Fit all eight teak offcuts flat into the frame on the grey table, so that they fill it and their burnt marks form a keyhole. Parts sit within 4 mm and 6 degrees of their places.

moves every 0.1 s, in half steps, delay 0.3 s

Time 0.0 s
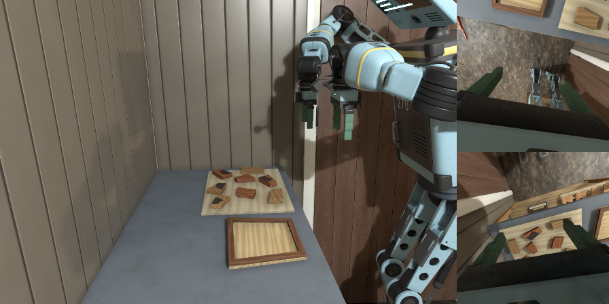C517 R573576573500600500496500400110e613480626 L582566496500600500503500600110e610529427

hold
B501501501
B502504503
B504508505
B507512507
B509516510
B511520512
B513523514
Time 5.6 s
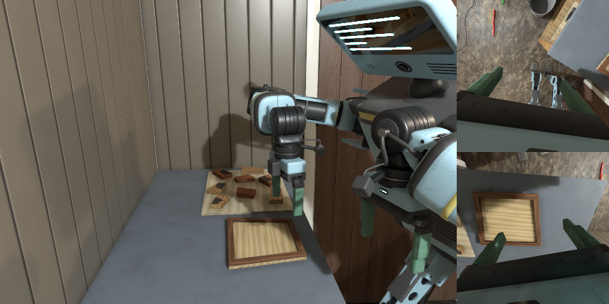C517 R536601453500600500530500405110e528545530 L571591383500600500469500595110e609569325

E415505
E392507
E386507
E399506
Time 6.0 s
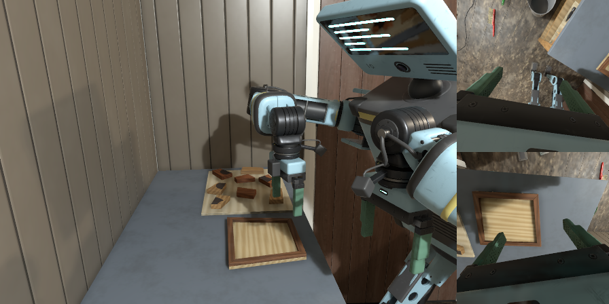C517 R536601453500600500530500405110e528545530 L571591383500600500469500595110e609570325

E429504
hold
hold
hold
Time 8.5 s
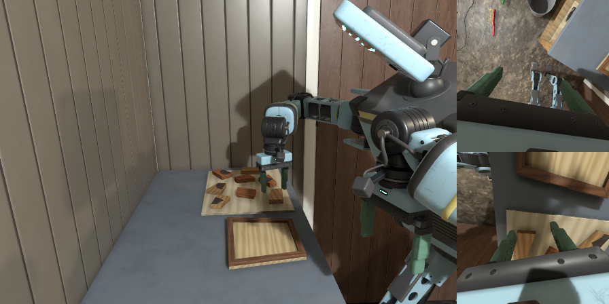C517 R537621526500600500404500471065e570559592 L571591383500600500469500595110e609569325

R509506537502524499500e538504507
R503504516502510499500e513502502
hold
hold
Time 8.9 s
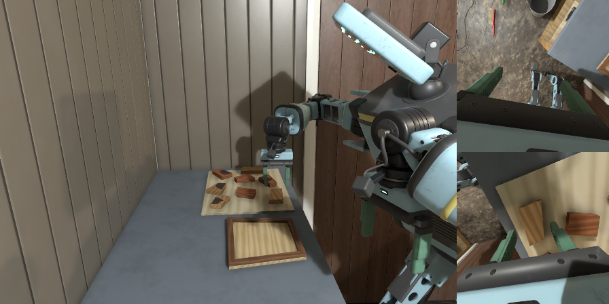C517 R540624543500600499400500508065e592563600 L571591383500600500469500595110e609570325

hold
R499508498
R499518498
R499532498
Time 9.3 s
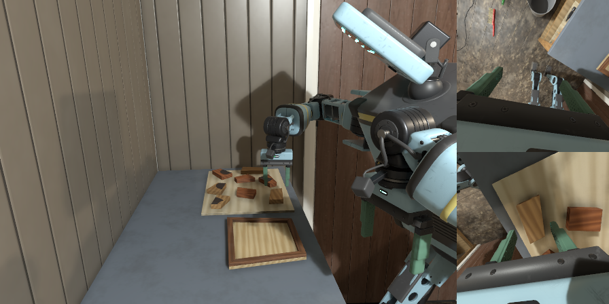C517 R541624545500600500401500513065e593563601 L571591383500600500469500595110e609570325

R499542498
R500536500
R500522500
R500510500
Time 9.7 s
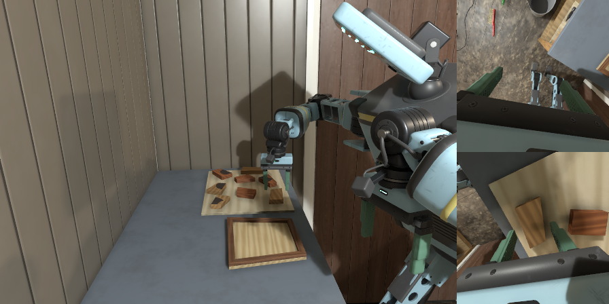C517 R541629544500600500401500513065e592563600 L571591383500600500469500595110e609570325

hold
hold
R500500500500500500460
R500500500500500500460
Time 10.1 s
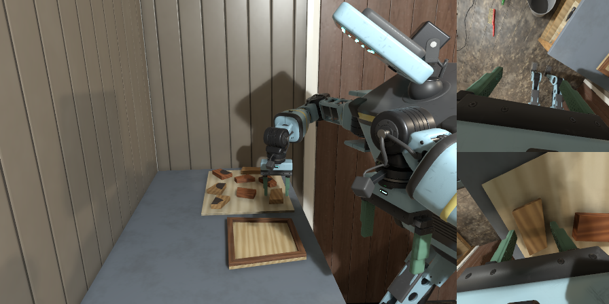C517 R541634544500600500401500513065e591563600 L571591383500600500469500595110e609570325

R500500500500500500460
R500500500500500500460
R500500500500500500490
R500500500500500500490
R500500500500500500490
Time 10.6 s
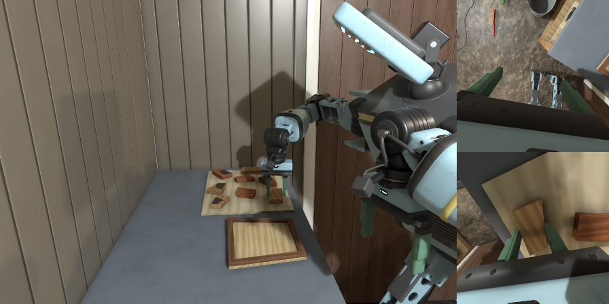C517 R541634544500600500401500513046e591563600 L571591383500600500469500595110e609570325

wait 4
R500486500
R499472498500498500500
R497454489500488500500
R492444475500474500500
R485458452500456500500
R478480434500440500500
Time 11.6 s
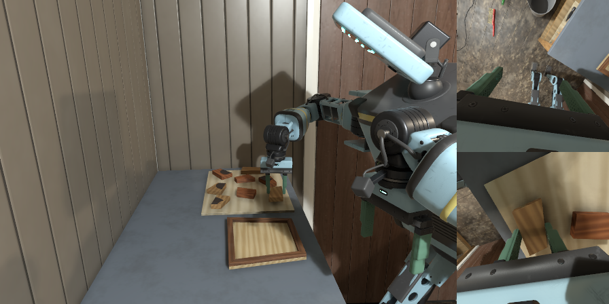C517 R541631544500600500401500512046e592563600 L571591383500600500469500595110e609570325

R475494418500432500500
R477498411500430500500
R480500408500430500500e400484447
R482500407500428500500e407482443
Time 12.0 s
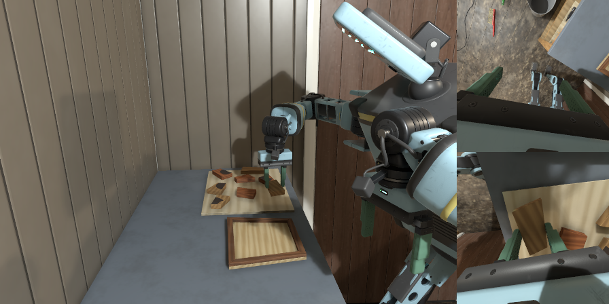C517 R537622534500600500402500480046e582561597 L571591383500600500469500595110e609570325

R487498408500428500500e414486436
R491500409500430500500e421490432
R493502414500432500500e430488429
R496506424500436500500e442492432
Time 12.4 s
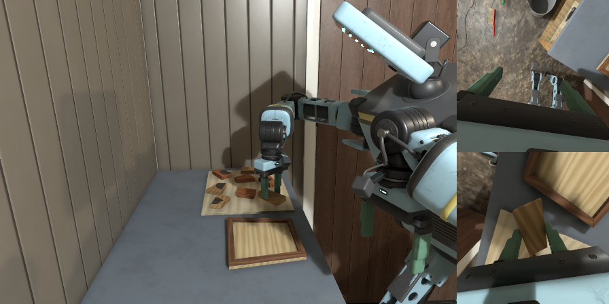C517 R533622514500600500427500432046e560558586 L571591383500600500469500595110e609570325

R498518444498452501500
R500530466498468499500
R500526485498484501500
R501520496
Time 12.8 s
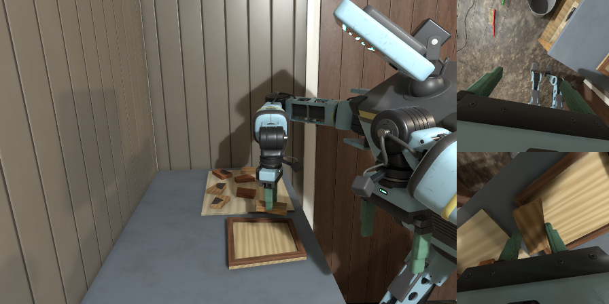C517 R531622497500600501466501406046e544556570 L571591383500600500469500595110e609569325

R500510500500500500500
hold
R500500500
hold
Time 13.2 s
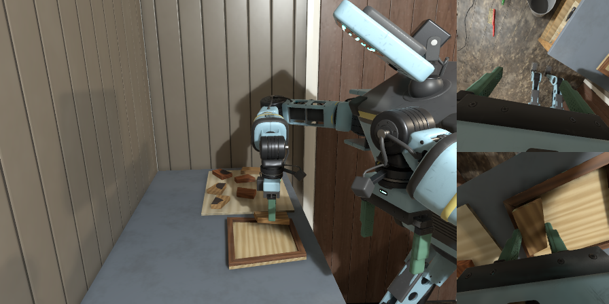C517 R531628491500600500486500401046e541559566 L571591383500600500469500595110e609569325

hold
R500504500
R500508500
R500512500
R500512500
R500510500
